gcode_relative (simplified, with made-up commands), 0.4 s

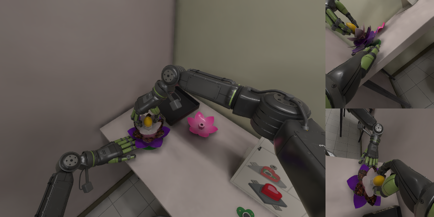R 466 115 908, 0 -2 -100, -31 95 -1, 43, tips 15 17 124, 24 75 126, 6 75 125, -10 40 64, -22 40 56. L 369 212 747, 22 -26 -94, -61 71 -35, 30, tips 56 -104 74, 27 -144 96, 4 -153 102, -17 -145 97, -39 -122 87. Base. Head 7 49. Camera 98 10 1417, 66 8 -75, 12 -99 0

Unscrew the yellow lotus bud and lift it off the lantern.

T1 G91 G1 X0.0 Y-0.9 Z0.6 A0.1 B-0.1 C-33.0 S43.1
T1 M100 (thumb) -0.1 0.5 1.0
T1 M100 (index) 0.0 1.0 0.8
T1 M100 (middle) 0.2 0.8 1.0
T1 M100 (ring) 0.1 0.1 1.1
T1 M100 (little) 0.5 -0.3 2.4
T2 G91 G1 X0.0 Y0.0 Z0.0 A0.0 B0.0 C0.0 S15.2
